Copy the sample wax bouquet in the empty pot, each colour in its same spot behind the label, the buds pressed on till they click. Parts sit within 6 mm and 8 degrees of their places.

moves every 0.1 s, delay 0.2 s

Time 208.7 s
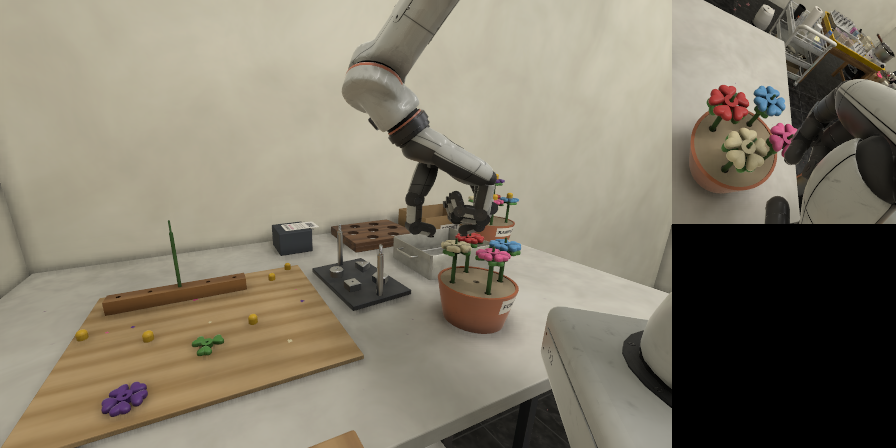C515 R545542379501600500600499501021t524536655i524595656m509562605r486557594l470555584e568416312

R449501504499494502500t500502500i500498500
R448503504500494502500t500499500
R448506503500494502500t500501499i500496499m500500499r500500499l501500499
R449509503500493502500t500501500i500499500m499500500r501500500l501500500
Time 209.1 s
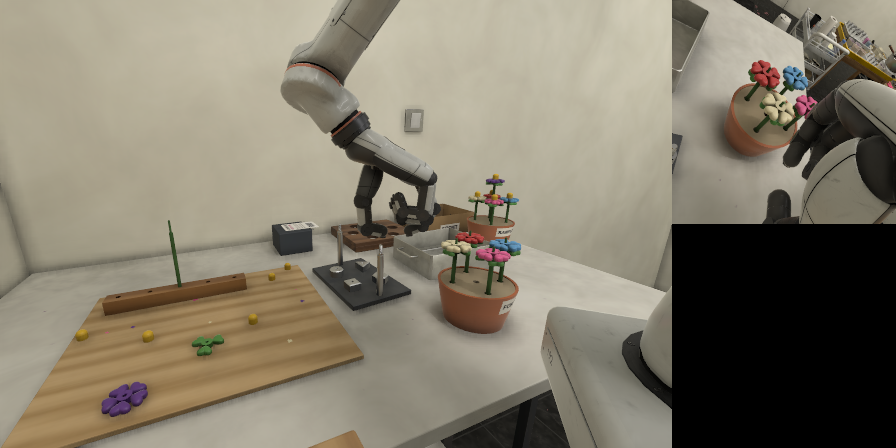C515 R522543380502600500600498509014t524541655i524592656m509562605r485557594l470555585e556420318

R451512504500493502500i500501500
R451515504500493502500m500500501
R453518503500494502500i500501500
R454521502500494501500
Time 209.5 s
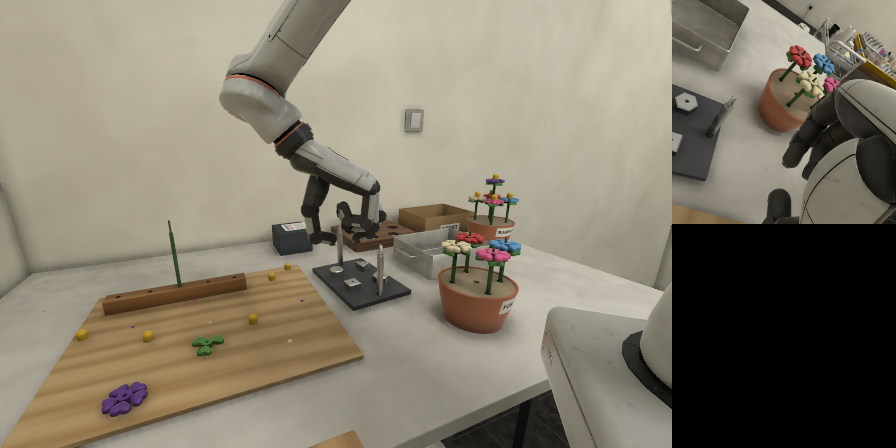C515 R500547382501600500598499519013t524542654i525591656m508562605r486557594l470555584e542427323

R455525502500493502500
R456528503500493502500
R459529503500494502500
R460530503501494502500
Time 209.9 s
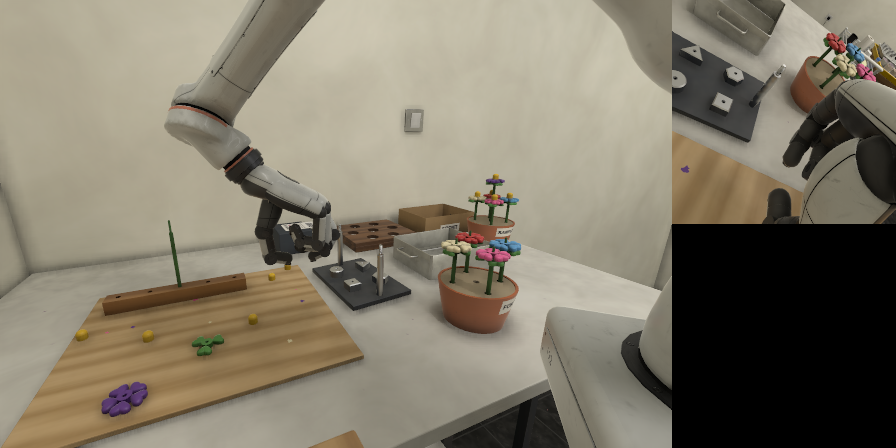C515 R479557382502600500596499528013t524542655i525592656m509561606r486557594l470555585e528438326

R464529503501494502500
R468526502500495502500
R477519501500496502500
R486511501
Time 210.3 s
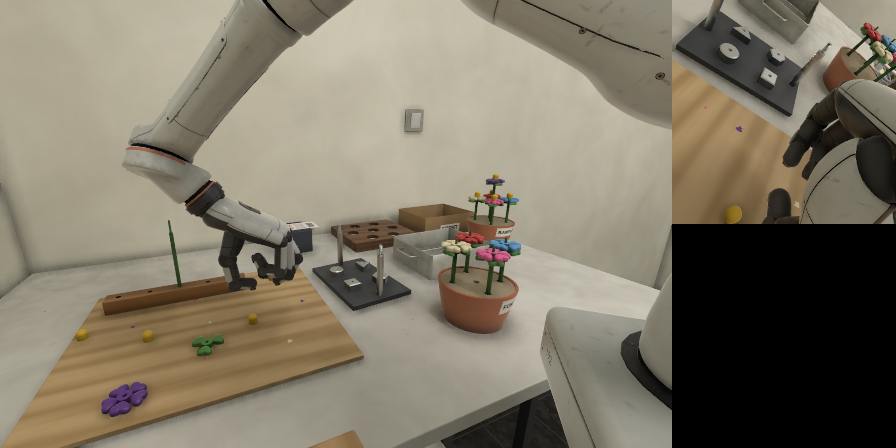C515 R460571383502600500593499536013t524542655i525592656m509561606r486557594l470555585e512457329

R494505500
hold
R501500500500499501500
hold
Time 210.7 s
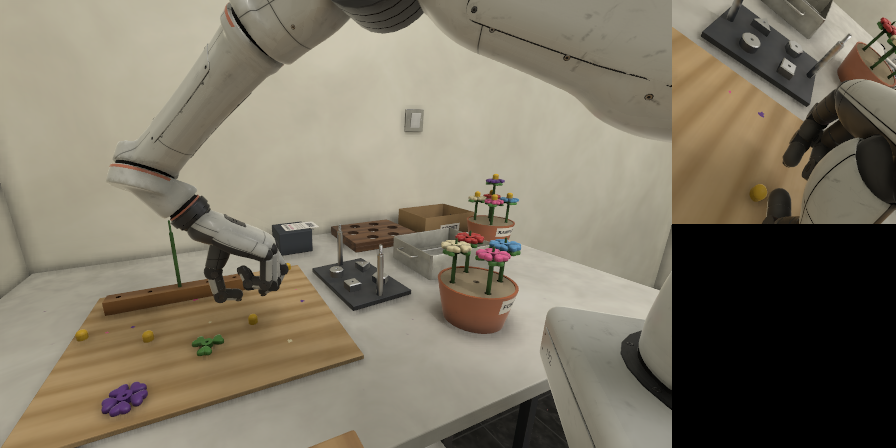C515 R456574383501600500593499538013t524542655i525592656m509561606r486557594l470555585e510461329

R501500500
R501506500
R501513500
R501522500
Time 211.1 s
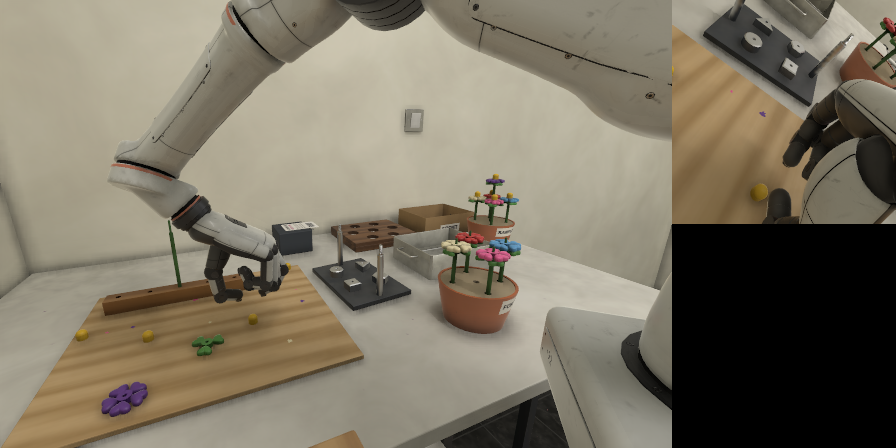C515 R456574383500600500592500539013t524542655i525592656m509561606r486557594l470555585e510460329

R501526500
R501523500
R501514500
R501505499
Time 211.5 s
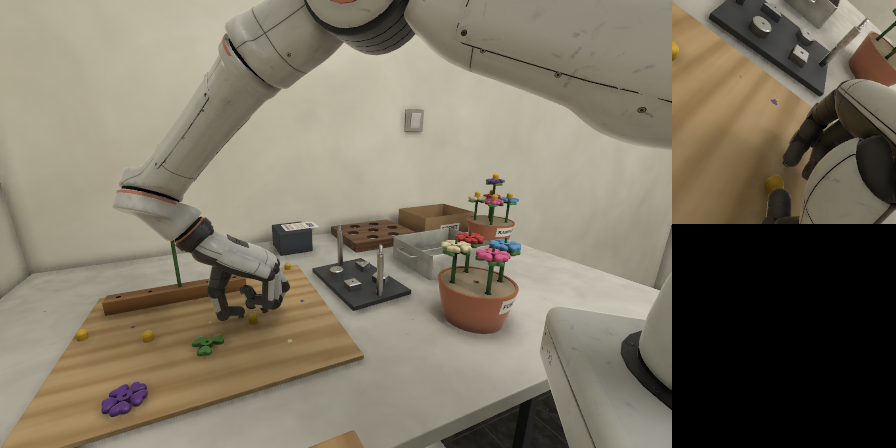C515 R457585383501600500592499538013t524542655i525592656m509561606r486557594l470555585e508465330

hold
hold
Rt500503500i500497500
Rt500505500i500495500
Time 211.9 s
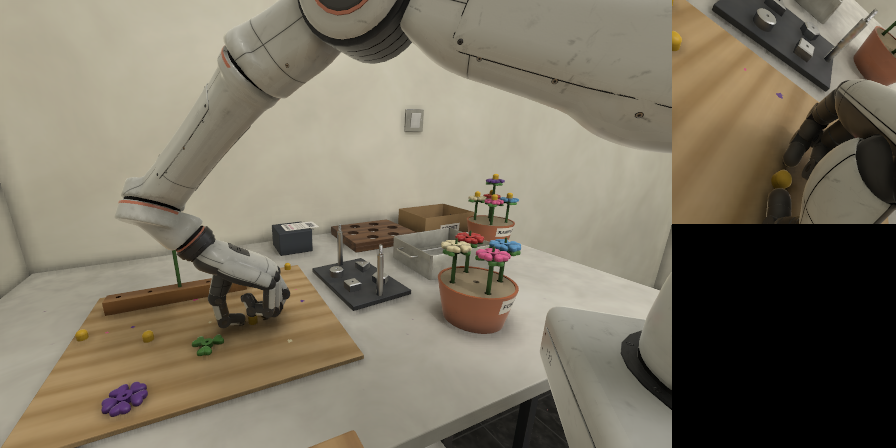C515 R456587383500600500592500539013t524542655i525592656m509561606r486557594l470555585e507467330

hold
Rt500503500i500495500
Rt500502500i501495500
Ri501495500
Rt500503500i501495500
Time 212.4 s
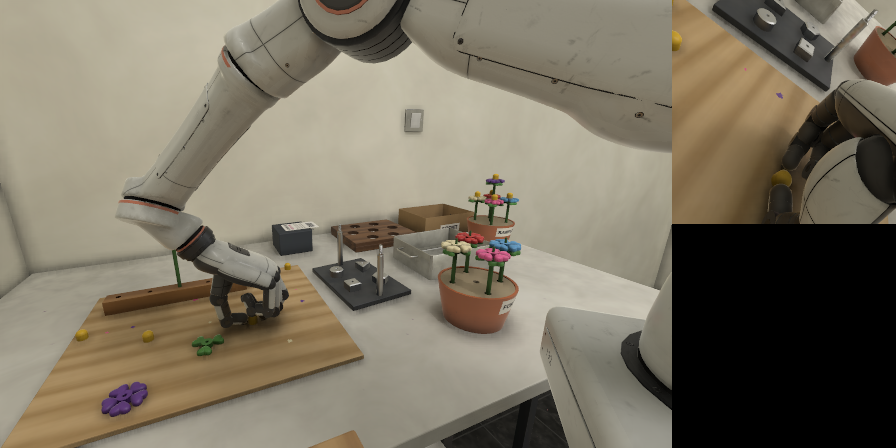C515 R456587383500600500592500539005t524547655i525586657m509561605r486557594l470555585e507467330

Rt500500499i500499499
Rt500502498i500497498m500500496r499500496l500501497
R501500500m500499495l501500496
Rt501504499i501496499r500500496l501500496
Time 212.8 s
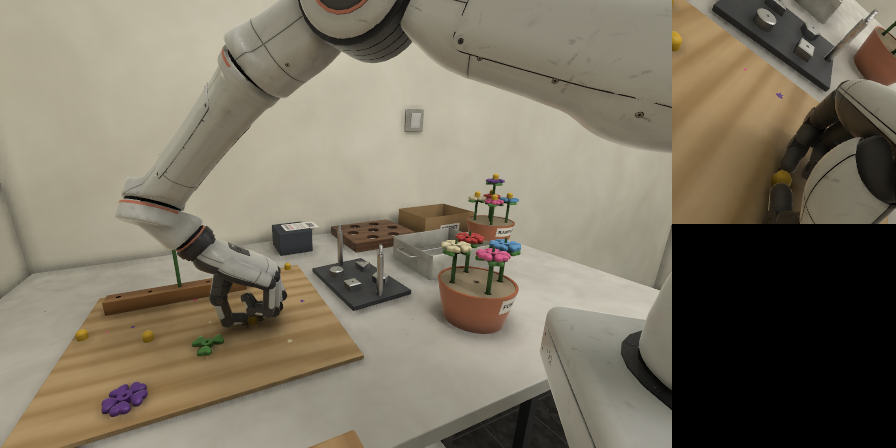C515 R456587383500600500592500539003t524548655i526583657m509561606r486557594l470555585e507467330

Rm500500495r500500496l501501496
Rm500500495r500500496l501501496
Rr500501496l500501497
Rm500500496r500501496l500501497
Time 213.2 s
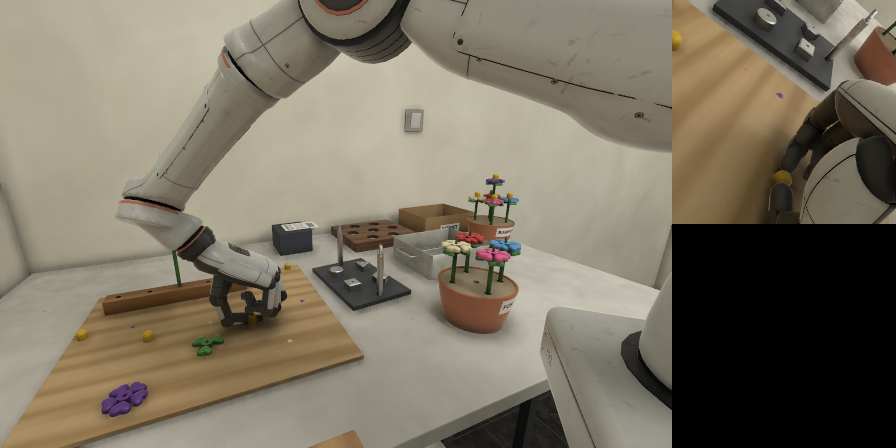C515 R456587383500600500592500539002t524548654i526583657m509561600r486557589l470556580e507467330

hold
Rm500501497r499501497l500501498
R501499500
Rm500502498r499502498l500501499
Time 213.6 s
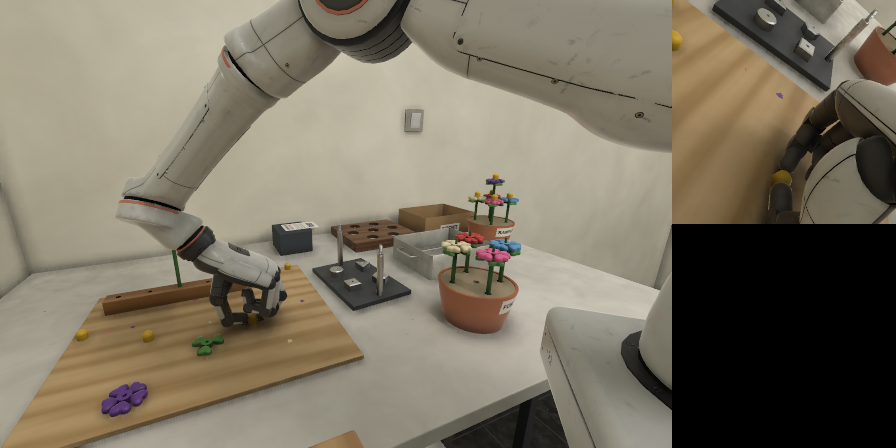C515 R456587383500600500592500539002t525548654i526583657m509561594r486558584l470558576e507467330

hold
hold
R501493500
R503485500
R509475500
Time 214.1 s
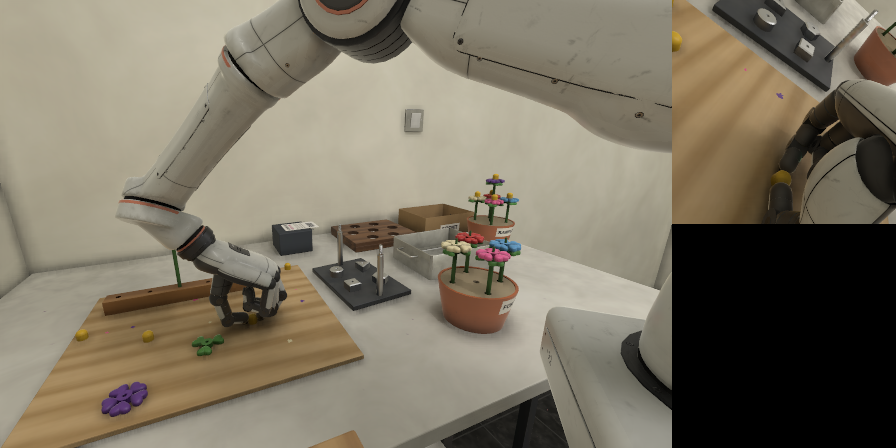C515 R456587383500600500592500539003t525548654i526583657m509563592r485560582l469559574e507467330

R517469500
R529466500
R539467501
R543467501
